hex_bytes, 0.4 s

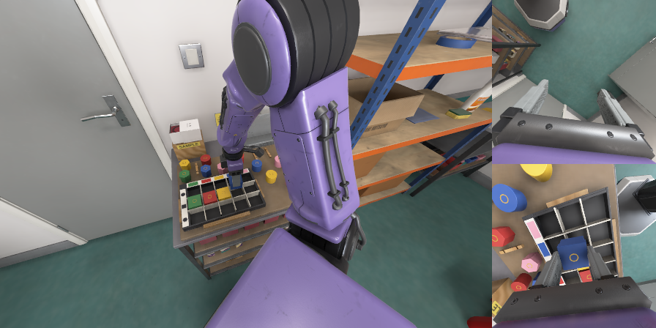R -42 497 399, 0 100 1, 20 1 -98, 49. L -548 279 -149, 0 100 0, -64 0 -77, 94. Base. Head -50 47. Camera 1379, 0 73 69, 100 0 0

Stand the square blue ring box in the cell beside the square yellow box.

80884A8857EC7EF75A885800800800800800800000800800800800800
